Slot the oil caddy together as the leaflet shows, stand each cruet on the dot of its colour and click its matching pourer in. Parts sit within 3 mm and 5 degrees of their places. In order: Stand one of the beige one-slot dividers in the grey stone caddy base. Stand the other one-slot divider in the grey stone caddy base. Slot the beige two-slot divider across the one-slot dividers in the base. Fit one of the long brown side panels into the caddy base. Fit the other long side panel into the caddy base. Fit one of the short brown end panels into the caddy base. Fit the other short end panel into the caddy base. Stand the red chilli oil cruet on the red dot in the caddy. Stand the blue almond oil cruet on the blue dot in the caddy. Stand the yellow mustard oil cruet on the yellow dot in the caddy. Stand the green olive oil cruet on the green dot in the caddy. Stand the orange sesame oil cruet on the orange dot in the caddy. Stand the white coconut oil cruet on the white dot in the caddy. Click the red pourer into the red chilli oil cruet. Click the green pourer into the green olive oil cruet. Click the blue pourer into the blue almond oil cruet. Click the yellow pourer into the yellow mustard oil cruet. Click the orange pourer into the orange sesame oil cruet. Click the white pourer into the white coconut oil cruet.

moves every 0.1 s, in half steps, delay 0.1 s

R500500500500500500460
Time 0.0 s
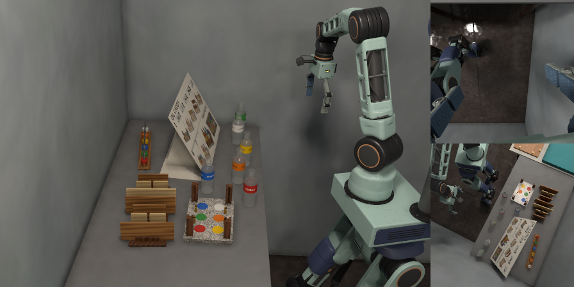C531 R603705671500600500479500598138e610603588

R482504492500500500460
R453510482500502500460
R426518471499502502460
R409522464499502502460
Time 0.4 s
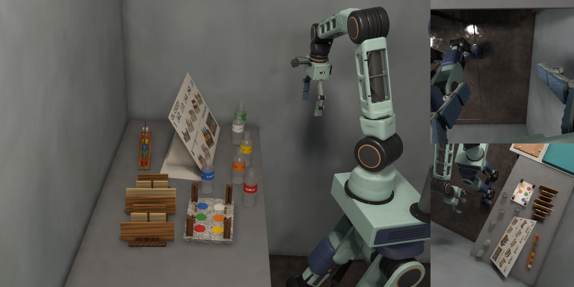C531 R596706668500600500480500598112e609603587

R403522461499504502460
R402522460499504502460
R403522461501504503460
R403522461501504503468
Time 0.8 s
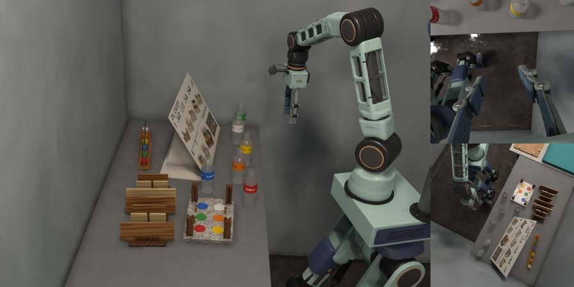C531 R575712660499600500483500599054e604604585

R402522460498504504500
R399522461
R401522462498502504500
R403522461500504504500
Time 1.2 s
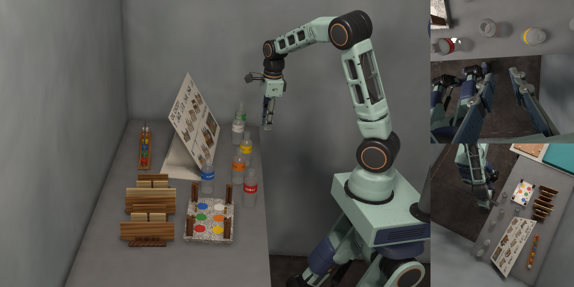C531 R553716651498600500485500599030e596606584

R403522461
R402520460501504503500
R402522460499504502500
R402522460498502504500
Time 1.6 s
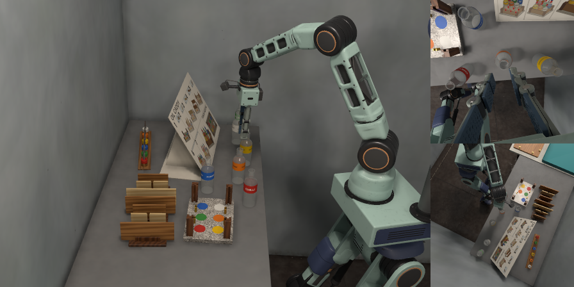C531 R531721643496600500488499599030e587610584

R403522463500502504500
R403522463500504504500
R402522460
R401524462499504502500
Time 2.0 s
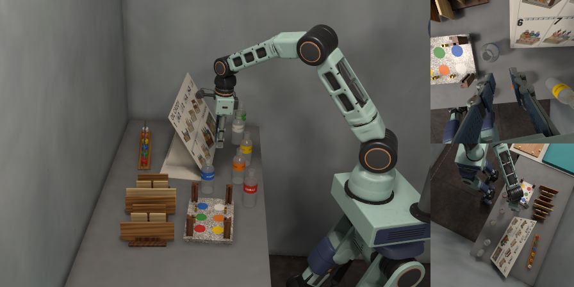C531 R509726634494600500491500600030e575617583

R402522460500504504500
R402522460500504504500e445548485
R403522461500504504500
R403524463
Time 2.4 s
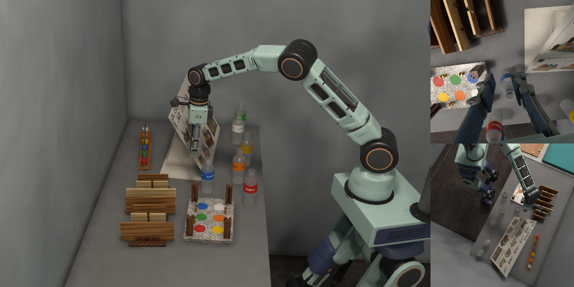C531 R488731626493600500494500600030e562628581

R403526463500502504500
R403528463500504504500
R408536465500504504500
R421544471498504504500
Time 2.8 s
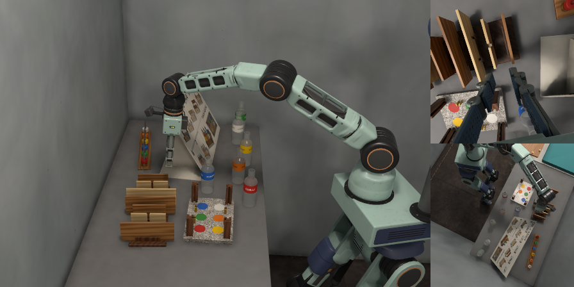C531 R466737617492600500496500600030e550643580

R446544479
R473538491500502504500
R490524498
R497510501
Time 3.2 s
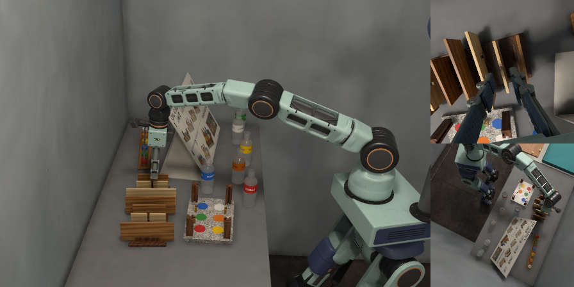C531 R456746613490600500498500600030e543659581

hold
hold
R498504499
R492526499
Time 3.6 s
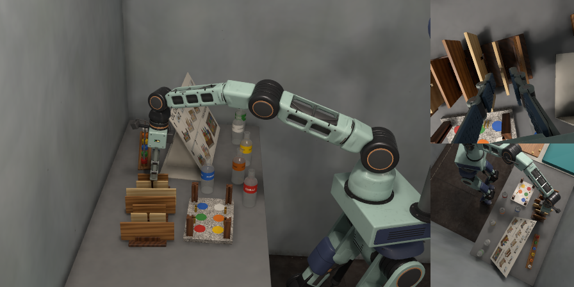C531 R456747614490599500498500600030e543659581

R486548498
R489552500
R496540500
R500520500
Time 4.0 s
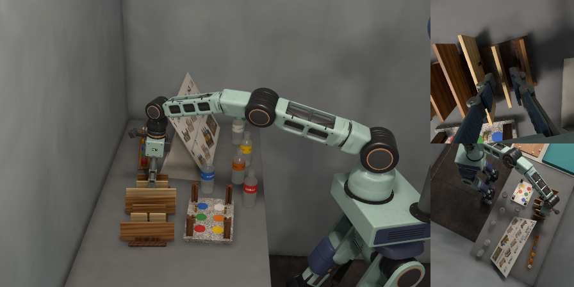C531 R454756613490599500498500600030e541666582

hold
R500500500
hold
R500500500500500500471
hold
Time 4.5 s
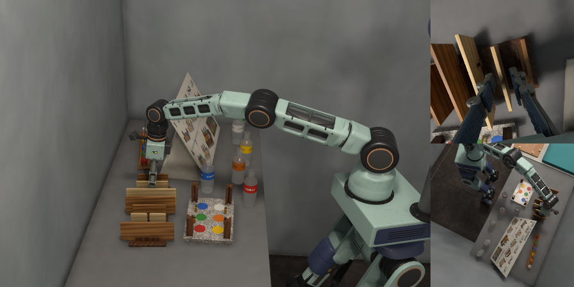C531 R454758613490599500498500600030e541667582

R500500500
hold
hold
hold
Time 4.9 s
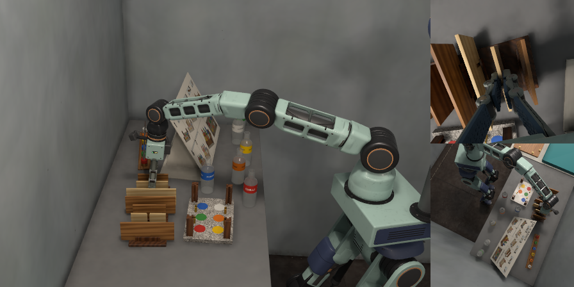C531 R454758613490599500498500600006e541667582

hold
hold
hold
hold
R500474500
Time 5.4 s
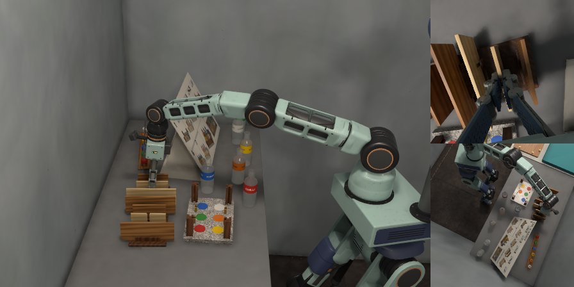C531 R454758613490599500498500600005e541667582

R503448499
R521428492
R542426483501502498500
R560426471501504498500
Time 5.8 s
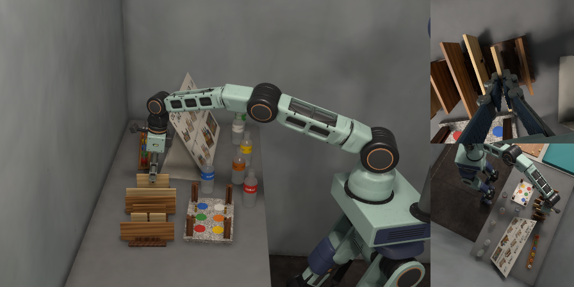C531 R456748613489599500498500600005e543659581

R571438461501504498500
R578456449499504497500e555404447
R580476440499504497500
R580492434
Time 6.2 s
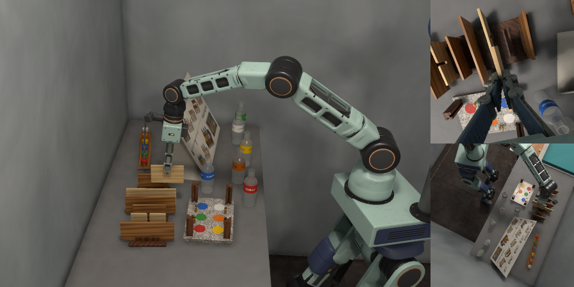C531 R470735604489599500501500600005e554635571

R582502435501504498500
R582510435
R579518436499504497500
R576526439499504497500
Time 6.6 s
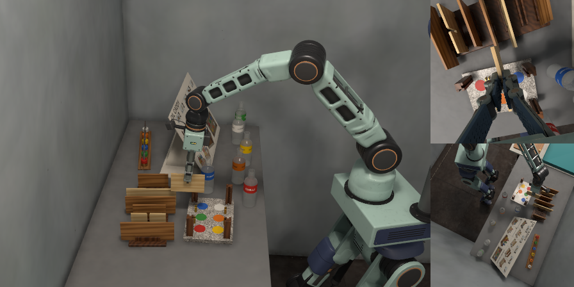C531 R488735590488599501504500600005e567620562

R571532445499504497500
R553538457
R533538473
R516530487
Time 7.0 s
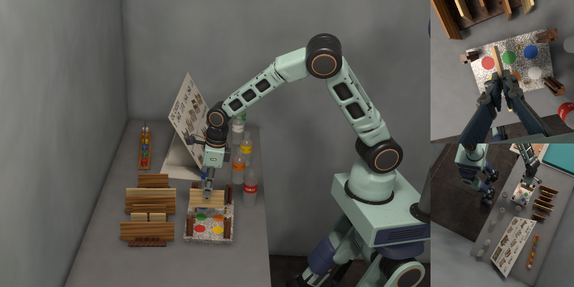C531 R503742578489599501506500600005e574615557

R503516497500502500500
R500506500
R500502500
hold
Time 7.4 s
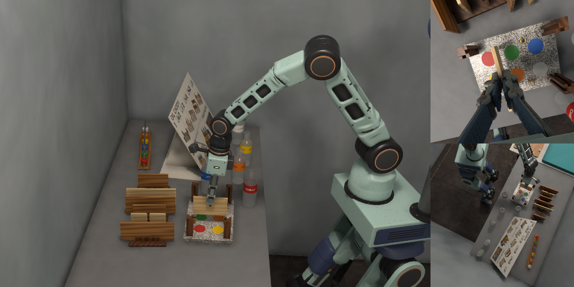C531 R505746576489599501507500600005e573616556

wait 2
R499508502
R499518502
R500520500
R500516500
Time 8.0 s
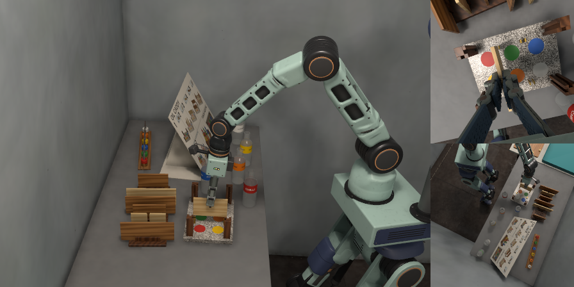C531 R505748577490599501507500600005e572617556

R500514500
R500516500
hold
R500504500
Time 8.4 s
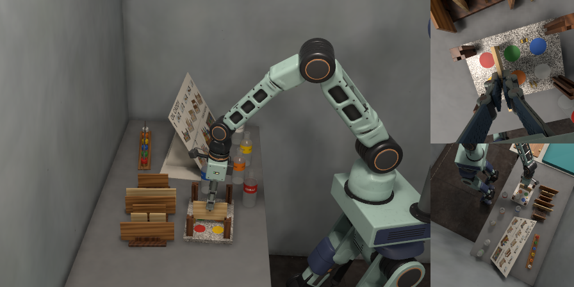C531 R505752577490599501507500600005e570618557

hold
hold
R500508500
R500518500
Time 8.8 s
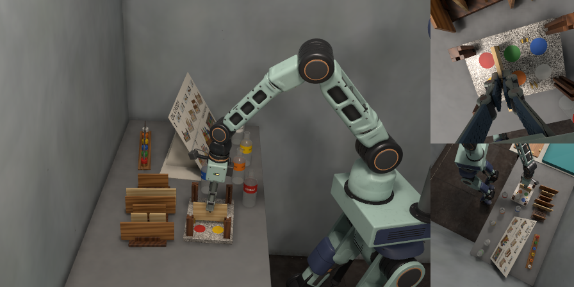C531 R505752577489599501507500600005e569618557

R500518500
R500514500
hold
hold
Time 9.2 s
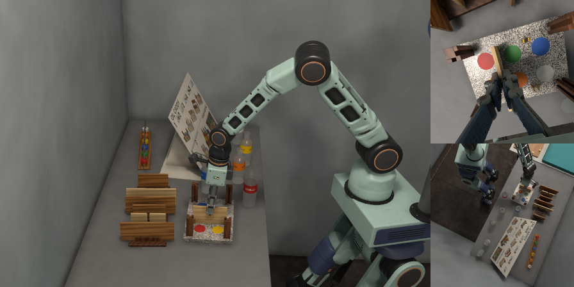C531 R505755577489599501507500600005e567620557

R500502500500500500524
hold
hold
hold
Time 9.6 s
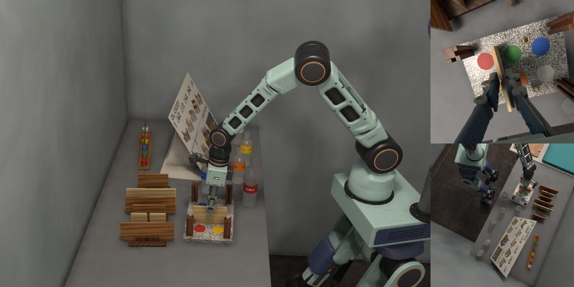C531 R505756577489599501507500600020e567620557

hold
hold
R500496500
R500472500
R494448499
